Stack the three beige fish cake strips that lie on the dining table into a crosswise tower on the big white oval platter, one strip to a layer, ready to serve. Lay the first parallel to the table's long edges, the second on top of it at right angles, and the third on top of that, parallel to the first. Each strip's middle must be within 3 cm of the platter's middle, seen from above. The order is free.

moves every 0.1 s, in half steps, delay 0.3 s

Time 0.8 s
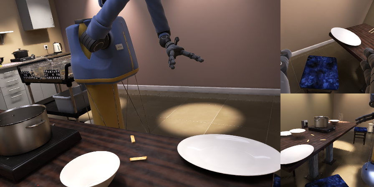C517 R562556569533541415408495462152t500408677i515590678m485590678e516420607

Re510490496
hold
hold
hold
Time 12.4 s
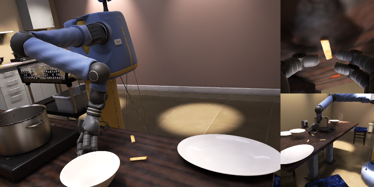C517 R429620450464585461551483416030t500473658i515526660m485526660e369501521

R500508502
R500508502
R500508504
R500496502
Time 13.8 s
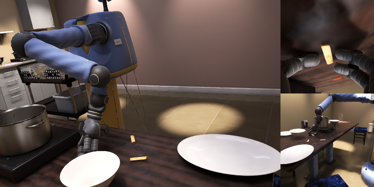C517 R429623450464585461551483416024t500476659i515523660m485522660e370502521

Rt500503500i500495500m500495500
Rt500504500i500495500m500495500
Rt500504500i500495500m500495500
Rt500504500i500495501m500495500
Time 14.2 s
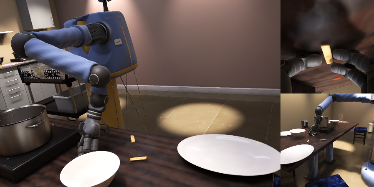C517 R429622450464585461551483416016t500479659i515519660m485517660e370502521

Rt500504500i500495501m500495500
R498498504t500504499i500495500m500495500
Rt500500499i500499500m500500499
Rt500501498i500498499m500500499
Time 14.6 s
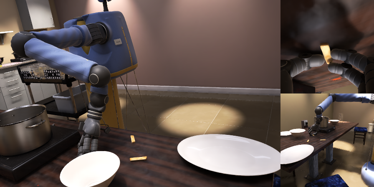C517 R429622450464585461551483416007t500484659i515515660m485511660e370502521

Ri500498498
Rt500503499i500497499m500498500
Rt500502499
hold
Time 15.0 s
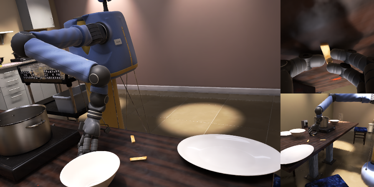C517 R429622450464585461551483415006t500484658i515515660m485510659e370502521

Rt500502499
Ri500496499
R500494502500498502500
R502484502
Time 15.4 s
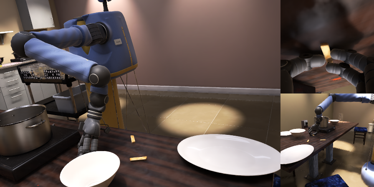C517 R429622450464585461551483416004t500485658i515515660m485508659e370502521

R512470502500496500500
R530456499498488500500
R550450496496480502500
R572452494496474504500
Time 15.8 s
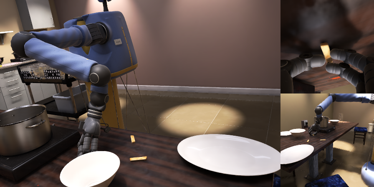C517 R430620450464585461552483416004t500485659i515514660m485508659e369501521

R588458489496468504500
R594466489496464502500e536484489
R594470489496464502500e534484491
R594474489494464500500e532486491
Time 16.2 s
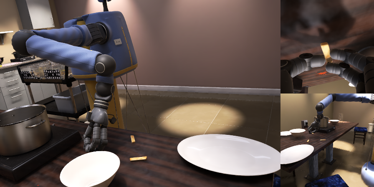C517 R444610447471583453567483428004t500485659i515514660m485508659e374499519

R592480491496464500500
R592484491496464500500
R594484489496462498500i500496498
R594488489496462498500e518512493
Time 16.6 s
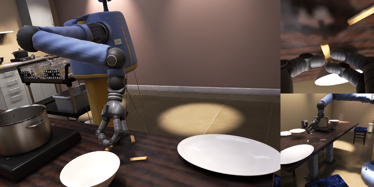C517 R465606444483581444584482449004t500485659i515514660m485508659e381495517

R594488489498464498500
R594490489498464498500
R594490489498462498500
R592494491500462498500
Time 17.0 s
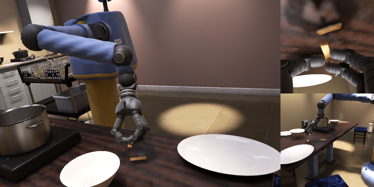C517 R486604441499580440595482473004t500485659i515514660m485508659e387496516

R592494489500462498500e532496495
R594496487500462498500e542494493
R594498487502464498500e546498494
R594500489502464498500e552498494
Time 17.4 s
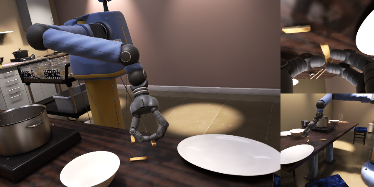C517 R507603438515580442598482500004t500485659i515514660m485508659e394495515

R592502489502462500500
R592502489504462500500
R592506489504464500500
R594508487502464502500
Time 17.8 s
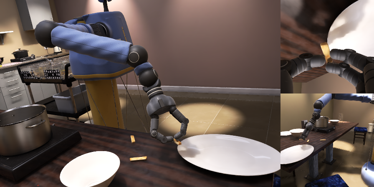C517 R528604435529581449595482526004t500485659i515514660m485508659e406493513

R594512489502464502500e594506501
R594516489504464502500
R588520489504466502500
R574526491502472502500
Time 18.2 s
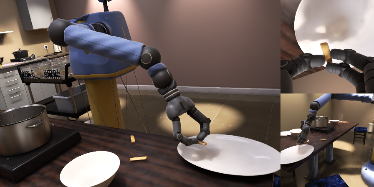C517 R549607432540583461585483550004t500485659i515514660m485508659e423494513

R554530494500478502500
R530526497500486500500
R512520500t500502500
hold
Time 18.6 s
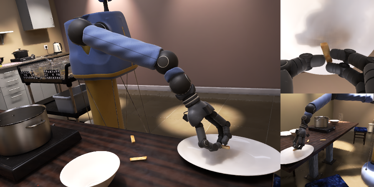C517 R565613430545585472573483567004t500485659i515514660m485508659e442498514

hold
hold
R500496502
R500498502
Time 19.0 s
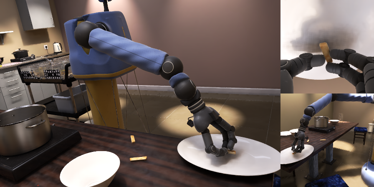C517 R567617430546585474571483568004t500485660i515514660m485508659e444501515

R498500502
R498504502500502500500
R498506502500504500500
R500506502500504500500
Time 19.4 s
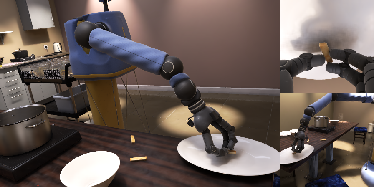C517 R567617430546585473571483568004t500485660i515514660m485508659e445501515

R500506500498504500500
R500506500498504500500
R500506502
R500506504
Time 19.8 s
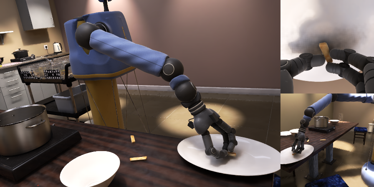C517 R567619429545585472573483566004t500485660i515514660m485508659e446502515

R498506504
R498504502
R498494502
hold
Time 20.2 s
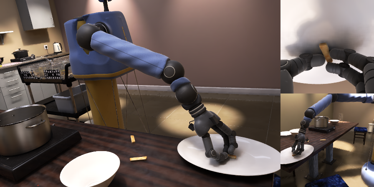C517 R567621429545585471574483566004t500484660i515513659m485508659e446504515

hold
hold
hold
hold
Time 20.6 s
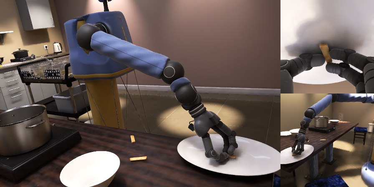C517 R567621429545585471574483566003t500484660i515513659m485508659e446504515

Rt500501499i500499500
Rt500501500i500499500
Rt500498500i500501500m500502500
Rt500497500i500503500m500503500
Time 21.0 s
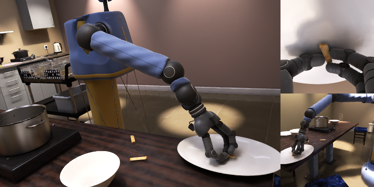C517 R567621429545585471574483566004t500484660i515513660m485508659e446504515

Rt500495500i500505500m500505500
Rt500490499i500511500m500514500
Rt500490500i500510500m500515501
Rt500494499
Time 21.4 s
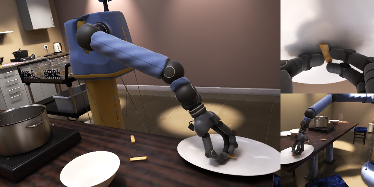C517 R567621429545585471574483566009t500482660i515516660m485511659e446504515

hold
hold
hold
hold
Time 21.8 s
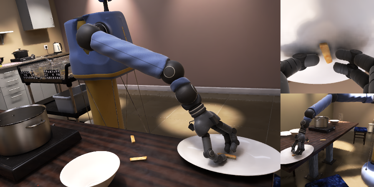C517 R567621429545585471574483566030t500473659i515526660m485525660e446504515

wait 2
R500492502
R500488502
R498484504
R498480504
R494472504
R488460504500498498500
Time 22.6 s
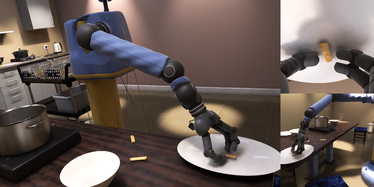C517 R567620429545585471574483566030t500473659i515526660m485525660e446503515

R468448507500494496500
R440444512498488494500
R416450515498484494500e396482490
R407460517500482492500e388488494
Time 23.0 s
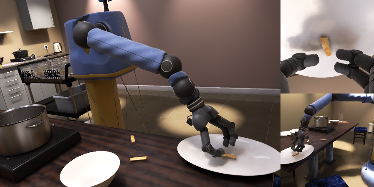C517 R564612430546584472572483567030t500473659i515526660m485525660e439499514

R405470519502480492500e390494500
R403482519502480494500e396506504
R403486519502478496500e398514507
R401486517502478498500e408522509
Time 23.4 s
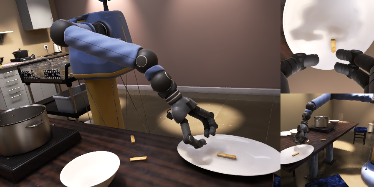C517 R546604433554581477562480576030t500473659i515526660m485525660e413495513

R399494519504478500500e418522511
R401496519504480502500e432512512
R403504519504480504500e444506512
R403508519504478506500
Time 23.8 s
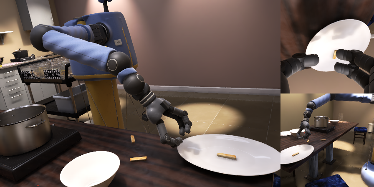C517 R525602437558580486550478584030t500473659i515526660m485525660e391498515

R403512517504478508500
R405520517504480510500
R413526517504482512500
R432532514502486510500
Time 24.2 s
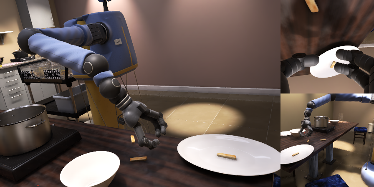C517 R504604441557582497537478590030t500473659i515526660m485525660e377499518

R452534512502490508500
R472530507
R490518504500498502500
R496508504
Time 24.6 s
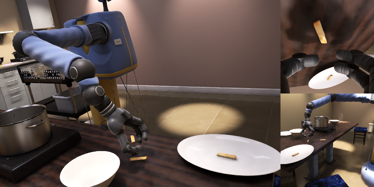C517 R489611444551586504529478593030t500473659i515526660m485525660e373501520

hold
hold
R500494502
hold
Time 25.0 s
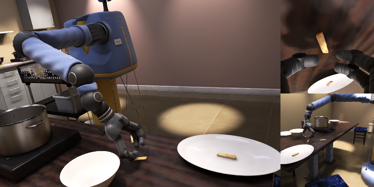C517 R487614444551586504528478593030t500473659i515526660m485525660e373501520

hold
R500494502
hold
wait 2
R500498502
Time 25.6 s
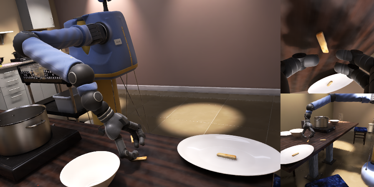C517 R487614444551586504529478593030t500473659i515526660m485525660e373501520

R500502500500498500500
R500506498500496500500
R500506498500496500500
R500506498500496500500
R500506498
R500506500498498500500
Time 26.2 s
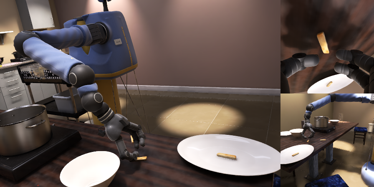C517 R488615444550586506527478594030t500473659i515526660m485525660e375501519

R500508502498498500500
R500508502
R500506500
R500506500
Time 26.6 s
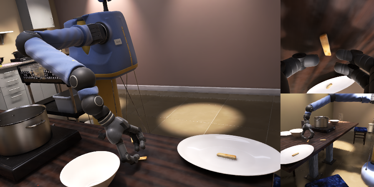C517 R488618443550586506525479594030t500473659i515526660m485525660e377502518

R498506502
R498508504
R498508504
R500506502
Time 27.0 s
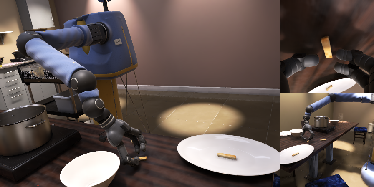C517 R488620443550586507524478595030t500473659i515526660m485525660e378502518

R500506502
R500506502
R498494504
hold
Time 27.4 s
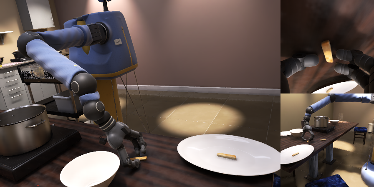C517 R488623443550586507524479595030t500473659i515526660m485525660e378503518

hold
R500496502
hold
hold
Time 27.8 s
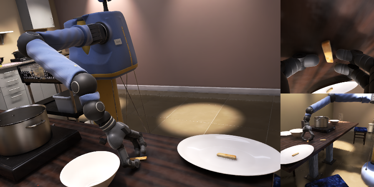C517 R488623443550586506524479595030t500473658i515526660m485525660e378503518

Rt500507500i500495500m500495500
hold
Ri500495500m500495500
Rt500503500i500495500m500494500
Ri500495500m500495500
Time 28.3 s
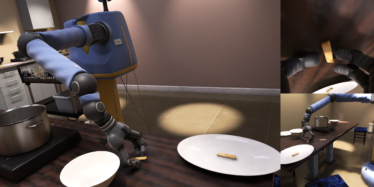C517 R488623443550586506525479595022t500478659i515523660m485522660e378503518

Rt500502500i500495500m500494500
Rt500503500i500495500m500494500
Rt500504500i500495500m500494500
Rt500504500i500495500m500494500
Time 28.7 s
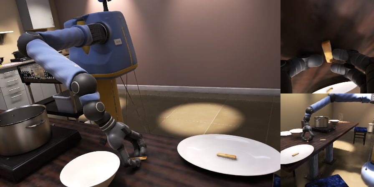C517 R488623443550586506525479595013t500481659i515517660m485516660e378503518

Rt500499500i500499500m500494500
Rt500501499i500499499m500499499
Rt500502498i500498499
hold
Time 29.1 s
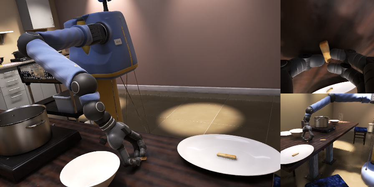C517 R488622443550586506525479595006t500483659i515514661m485509661e378503518

Rt500503499i500497499m500499499
hold
Ri500496499
hold
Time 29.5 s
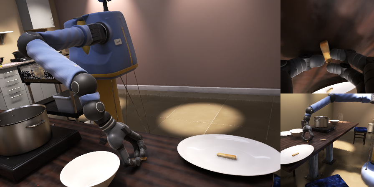C517 R488623443550586506525479595005t500484658i515514660m485509660e378503518

hold
hold
R498498504
hold
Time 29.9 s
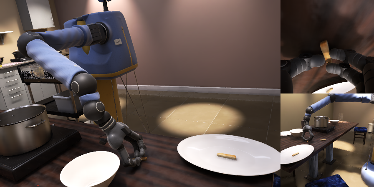C517 R488622443550586506525479595004t500484659i515513661m485508659e378503518

hold
R498494502
R500484502
R504470502500504498500
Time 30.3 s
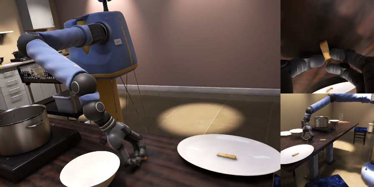C517 R488623443550586506525479595004t500484659i515513661m485508659e378503518

R514456500500512498500
R526450499500520498500
R536452499502528496500
R540458497502534494500
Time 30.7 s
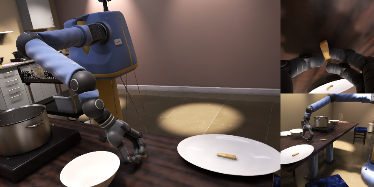C517 R489618442551586504528478593004t500484659i515513661m485508659e376502519

R542466495500536494500
R542472497500536494500
R544476496500536494500
R544478496498536496500
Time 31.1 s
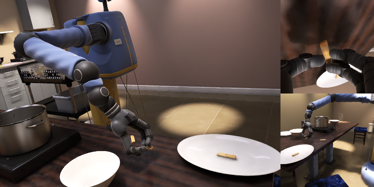C517 R497609441554584493549476584004t500484659i515513661m485508659e373502520

R544480498498536496500
R544484498498536496500e530492493
R542486497498536496500
R544484496498536496500
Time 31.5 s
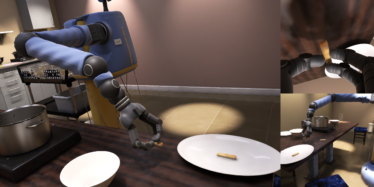C517 R507605439552582478569475568004t500484659i515513661m485508659e375502519

R544488498498536498500
R544488496498536498500
R546488498498536498500
R544490498498536498500
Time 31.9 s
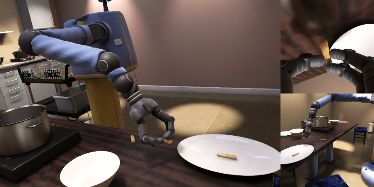C517 R516603437546581464584474548004t500484659i515513661m485508659e383500517

R544490496498536498500
R544492498498536500500i500496497m500499500e588490487
R546492498498536500500
R546492496500536500500
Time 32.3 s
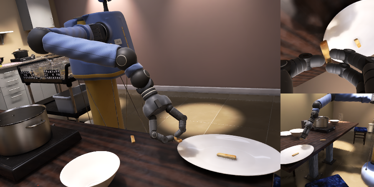C517 R526602436536580452593472524004t500484659i515513661m485508659e396499514

R544496496500536500500
R546494496500538500500
R546496498500538502500
R546496498500538502500
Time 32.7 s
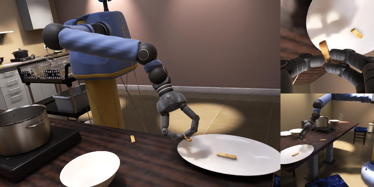C517 R535602434523580444596472499004t500484659i515513660m485507659e415498512

R544498498500536502500e623504516
R544498496502536500500
R546498496502538500500
R544502498502538500500
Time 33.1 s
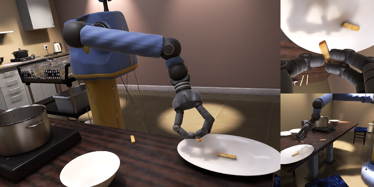C517 R545602433507580441592472472004t500484659i515513660m485507659e439498514

R546504498502536500500
R544508498502536502500
R538508499500530500500
R530510501500524500500
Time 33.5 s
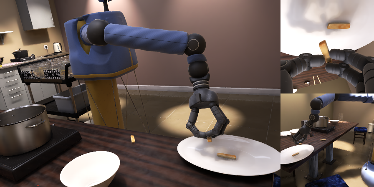C517 R554603431491582443581472448004t500484659i515513660m485507659e464502520

R518510499500518500500
R514512504500512500500
R504506504
R500500504
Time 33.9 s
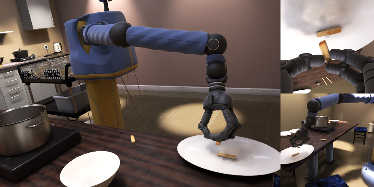C517 R561607431480582447569473433004t500484659i515513660m485507659e486508530

R498496502498500500500
R498496504
hold
R498496504
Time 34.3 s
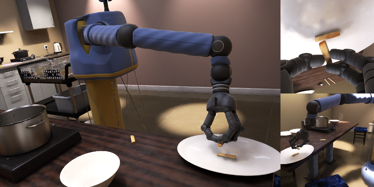C517 R562608430479582447567473431004t500484659i515513660m485507659e489509532

hold
R498502504
R498510502
R498518502
R498520502500502500500
